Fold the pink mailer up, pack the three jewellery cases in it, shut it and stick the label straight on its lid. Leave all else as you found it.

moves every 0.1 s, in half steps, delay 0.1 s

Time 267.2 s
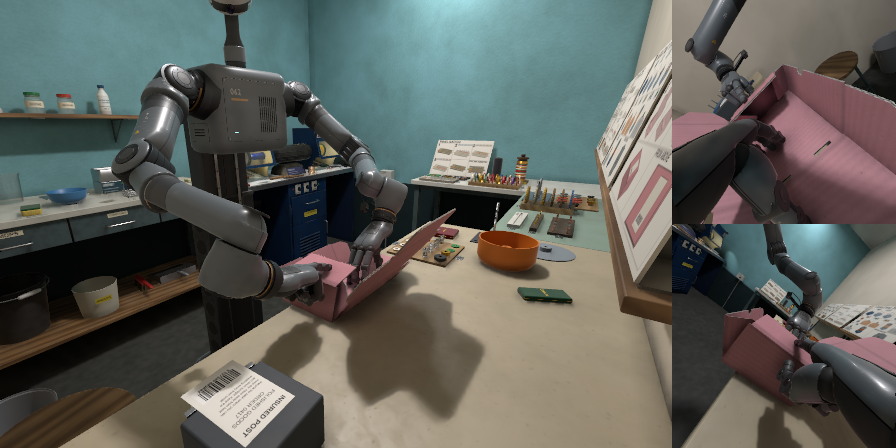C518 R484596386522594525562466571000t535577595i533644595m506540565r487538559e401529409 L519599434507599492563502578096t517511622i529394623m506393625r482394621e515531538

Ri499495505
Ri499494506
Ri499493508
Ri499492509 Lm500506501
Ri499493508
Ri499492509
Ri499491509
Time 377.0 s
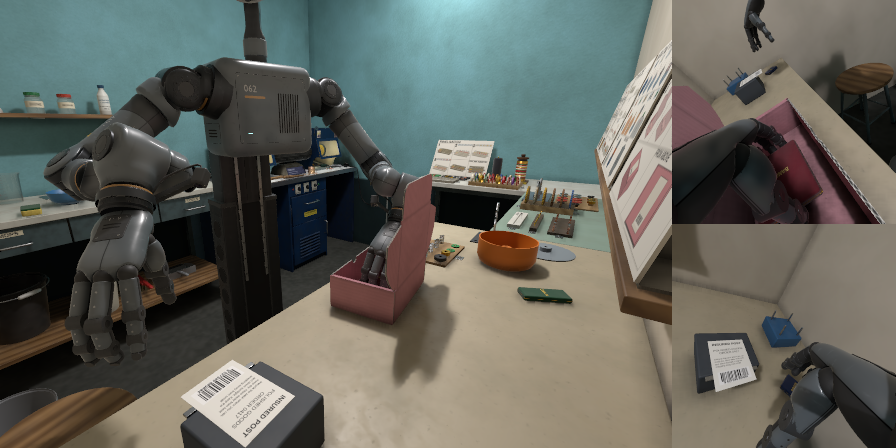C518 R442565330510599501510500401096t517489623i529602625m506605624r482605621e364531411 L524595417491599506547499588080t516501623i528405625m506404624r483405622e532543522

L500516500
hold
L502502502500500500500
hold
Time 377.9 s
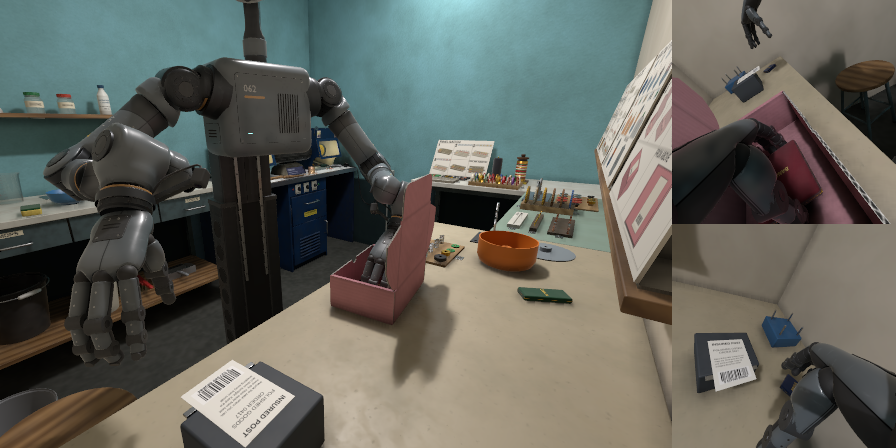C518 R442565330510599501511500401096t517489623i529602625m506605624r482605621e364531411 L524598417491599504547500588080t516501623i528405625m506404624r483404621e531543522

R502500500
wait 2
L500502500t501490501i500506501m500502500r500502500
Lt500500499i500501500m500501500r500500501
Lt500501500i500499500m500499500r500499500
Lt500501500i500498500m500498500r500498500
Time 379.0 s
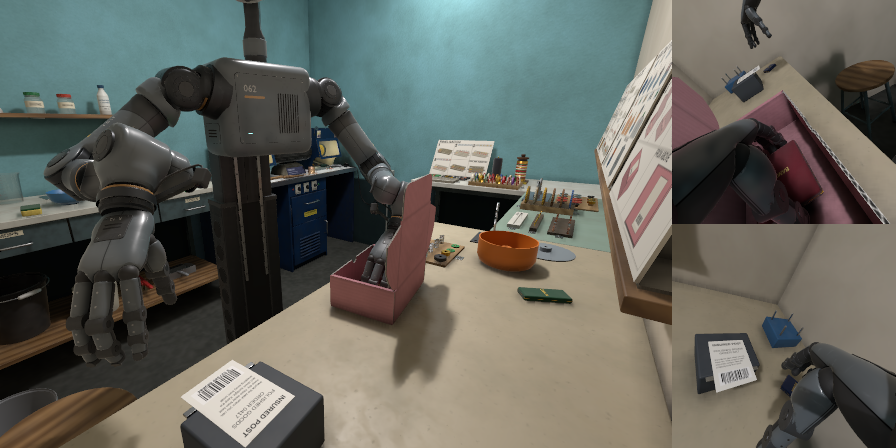C518 R442565330510599501511500401096t517489623i529602625m506605624r482605621e365531411 L524598417491599505547500588087t516505623i528401625m506402624r483401622e531543522

Lm500491500
hold
hold
Lm500499501
Lt501500500
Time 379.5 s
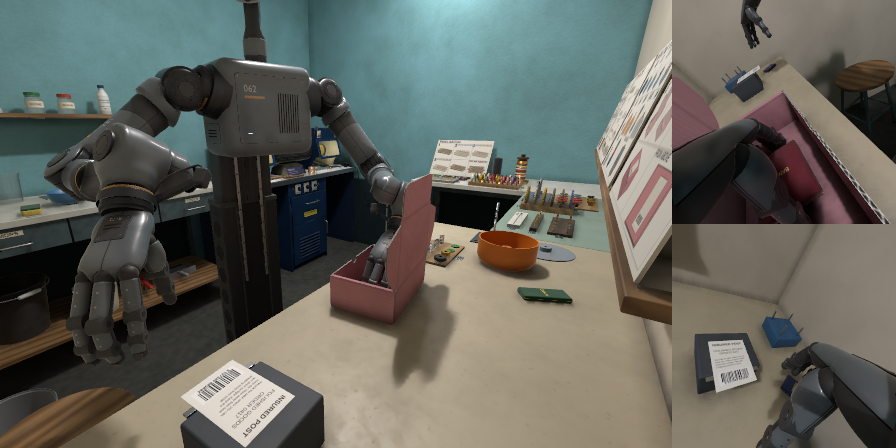C518 R442565330510599501511500401096t517489623i529602625m506605624r482605621e365531411 L524598417491599505547500588096t516509623i529398625m506393624r482397622e531543522

Lm500500501
L500482500m500501500
L500446500m500501500
L500416500m500503500
L500410500m500503500
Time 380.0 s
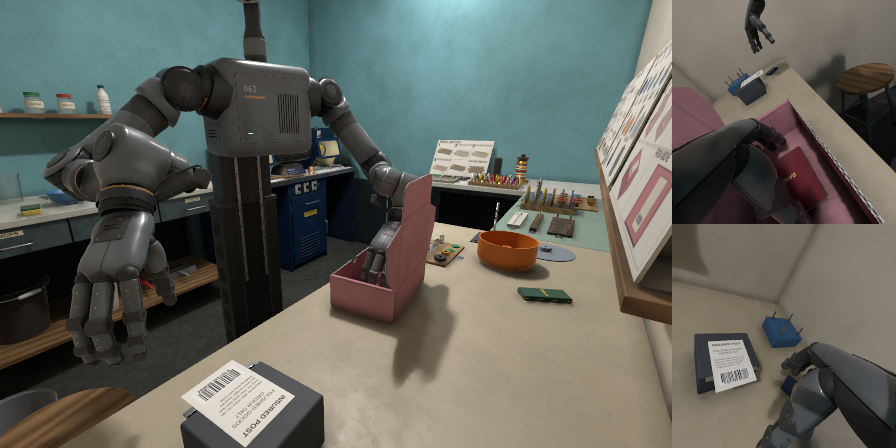C518 R442565330510599501511500401096t517489623i529602625m506605624r482605621e365531411 L524590417491599505547500588096t517509623i529398625m506394625r482397622e533542523

L503412514500496498500
L507414537498486494500
L515426567499476492500e501496572
L519446596501472492500
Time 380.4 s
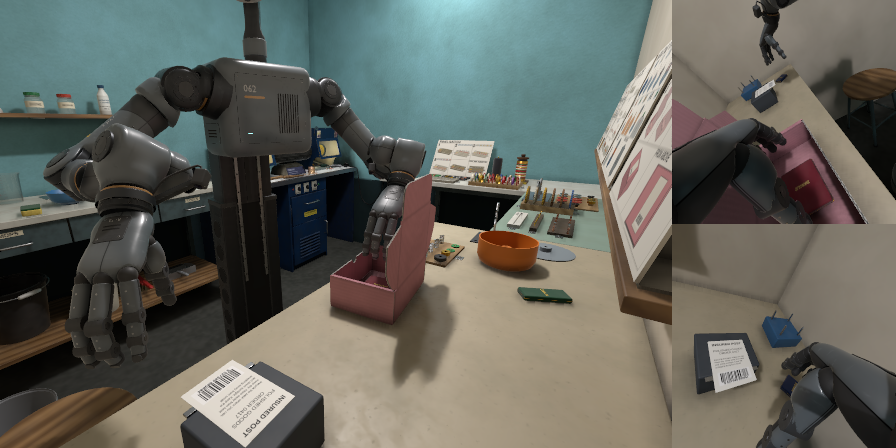C518 R442565330510599502511500401096t517489623i529602625m506605624r482605621e365531411 L525571422494600503540500592096t517509623i529398625m506397625r482397622e537539527

L524464612508474499500
L526480618518480507500
L534492617519486511500
R500502498 L544496613519488511500
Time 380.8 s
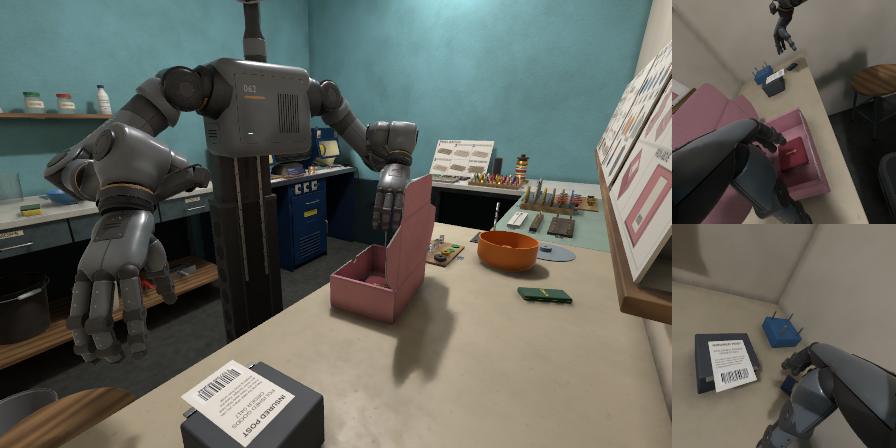C518 R442565330511599501511500401096t517489623i529602625m506605624r482605621e365531411 L531564447493599509524493597096t517509623i529398625m506397625r482397622e535536549

L557496606516488507500e478466579
L573496597508486501500e471470572
L586496590500486494500e467472566
L594494583497488488500e468476556
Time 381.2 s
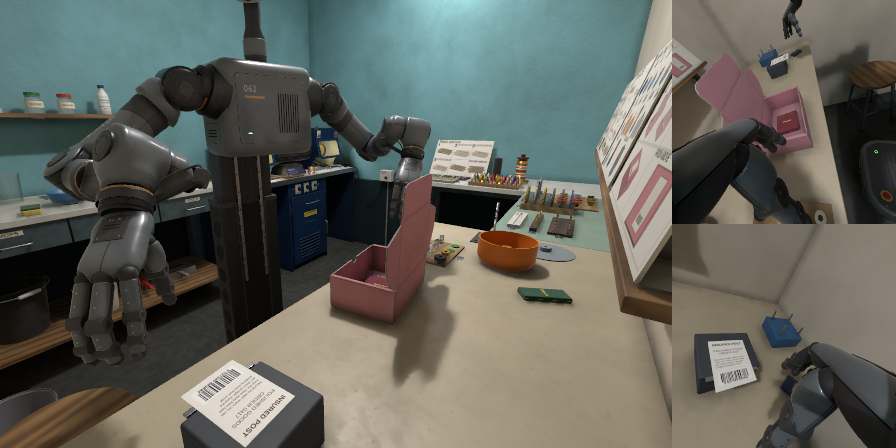C518 R442565330510599501511500401096t517489623i529602625m506605624r482605621e365531411 L545562470489598515514487598096t517509623i529398625m506397625r482397622e530528567

L601494571493488483500
L608496558487488479500
L613496542480488474500
L618496527474488470500
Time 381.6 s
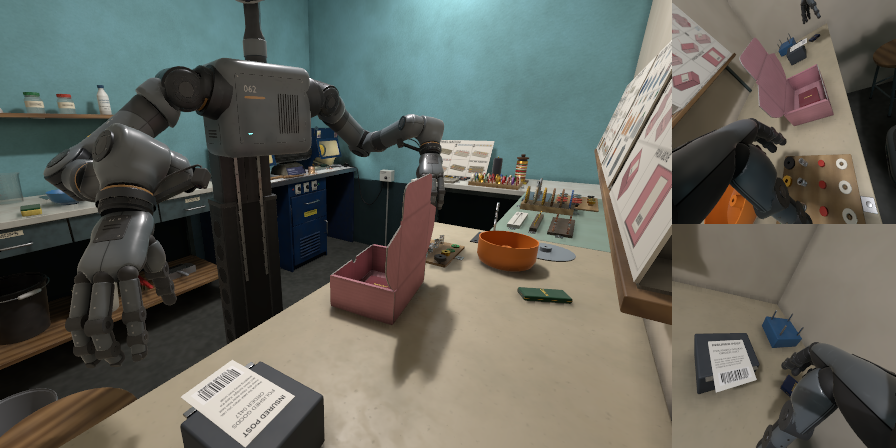C518 R442565330511599501511500401096t517489623i529602625m506605624r482605621e365531411 L568561483501600506503494600096t517509623i529398625m506397625r482397622e523525577

L619496517470488466500
L618498510469490464500
L592498507476492472500
L544500501489496485500
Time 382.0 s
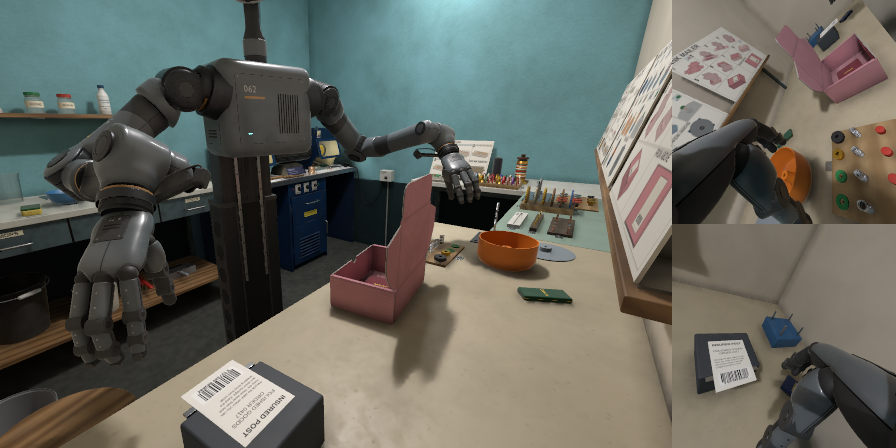C518 R442565330510599501511500401096t517489623i529602625m506605624r482605621e365531411 L594560486525596485497517599096t517509623i529398625m506397625r482397622e519530576

hold
L498500500
hold
B504500496
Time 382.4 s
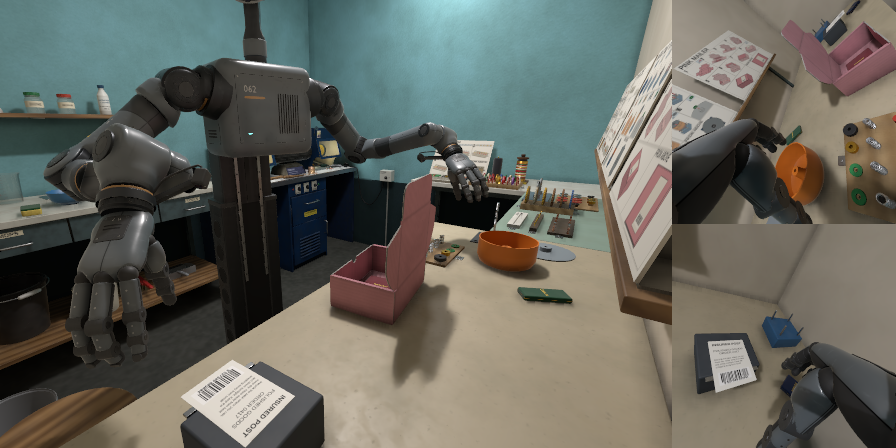C518 R442565330510599501511500401096t517489623i529602625m506605624r482605621e365531411 L597560486529594483496519598096t517509623i529398625m506397625r482397622e518531575

B516500483
B532499467
R503508490 L505504486 B544499459
R503510488 B549499456
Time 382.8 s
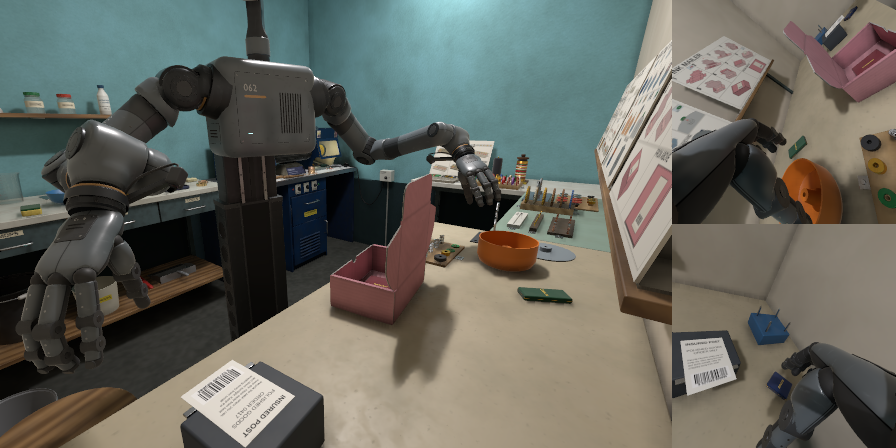C518 R432564324511599500502500400096t517489623i529602625m506605624r482605621e363531411 L601559466528594479505520598096t517509623i529398625m506397625r482397622e528531564

B548499456
B540499461
B526500476
R495494508 B510501493
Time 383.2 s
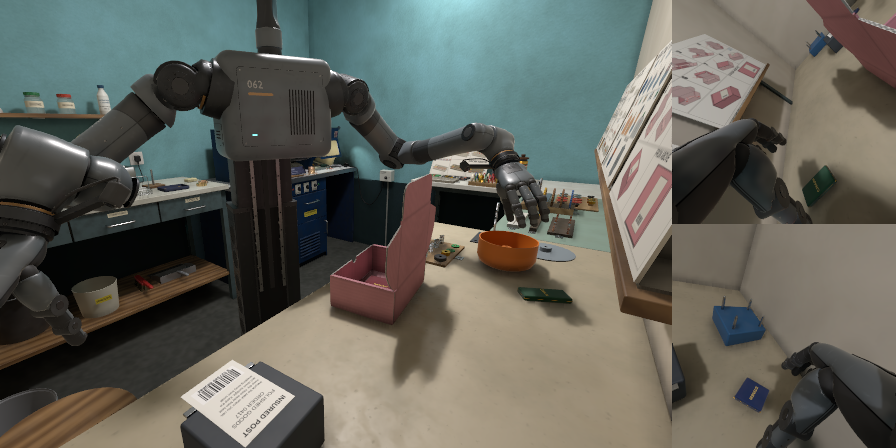C518 R421566308510599499488501401096t517489623i529602625m506605624r482605621e363531406 L607560425524594477518519596096t517509623i529398625m506397625r482397622e548531533

R499494508 L497496512
hold
hold
hold
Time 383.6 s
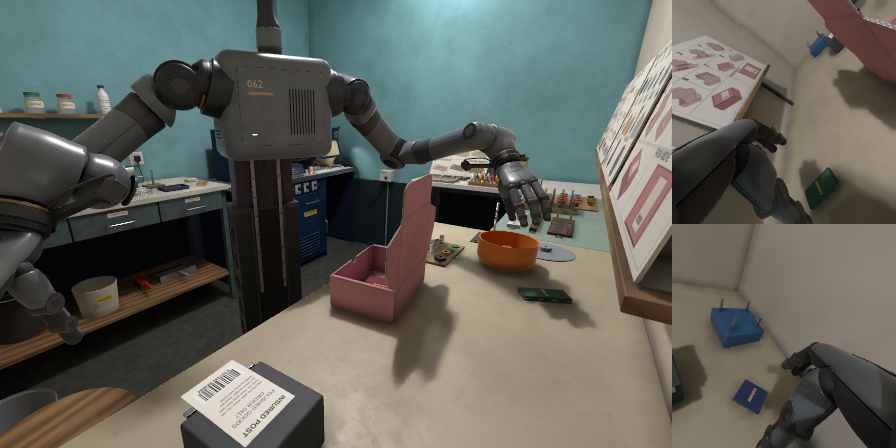C518 R422565309510599499489500401096t517489623i529602625m506605624r482605621e364531404 L607560427525594476518520596096t517509623i529398625m506397625r482397622e550531531

R500504494
hold
hold
hold
